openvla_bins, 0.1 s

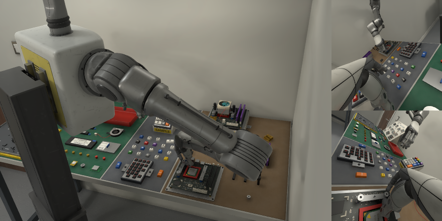R 77 213 1293, 8 85 52, -54 -40 74, 10, tips 17 32 122, 18 70 124, 7 47 80, -11 44 71. L -160 8 1484, 8 86 51, -76 -28 59, 104, tips 9 10 133, 25 -112 135, 7 -113 135, -11 -113 131. Base. Camera 880, -7 -86 -51

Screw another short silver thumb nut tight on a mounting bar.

128 128 128 125 93 108 25 128 128 128 128 128 128 128 128 128 128 128 128 128 128 128 128 128 128 255 128 128 128 128 128 128 128 128 128 128 128 128 128 128 128
